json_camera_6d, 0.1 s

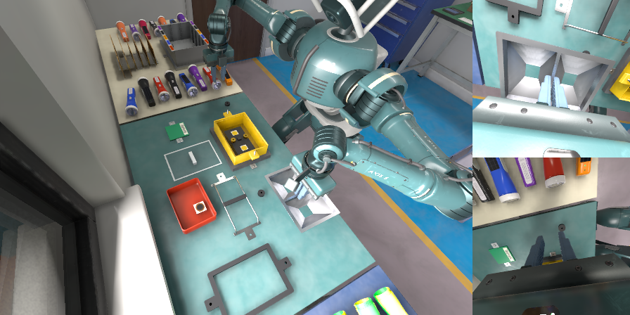R -73 -332 935, -6 59 81, 90 -33 30, 29. L 179 99 626, -5 60 80, -44 -73 53, 5. Base. Camera 690, 5 -60 -80
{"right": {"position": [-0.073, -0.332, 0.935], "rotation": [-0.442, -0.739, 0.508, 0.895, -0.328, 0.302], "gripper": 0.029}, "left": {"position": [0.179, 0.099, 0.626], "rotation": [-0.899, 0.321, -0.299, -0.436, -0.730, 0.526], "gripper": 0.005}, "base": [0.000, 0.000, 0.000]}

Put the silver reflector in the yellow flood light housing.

{"right": {"position": [-0.073, -0.332, 0.935], "rotation": [-0.442, -0.739, 0.509, 0.895, -0.328, 0.302], "gripper": 0.029}, "left": {"position": [0.153, 0.061, 0.652], "rotation": [-0.899, 0.321, -0.299, -0.435, -0.733, 0.522], "gripper": 0.000}, "base": [0.000, 0.000, 0.000]}
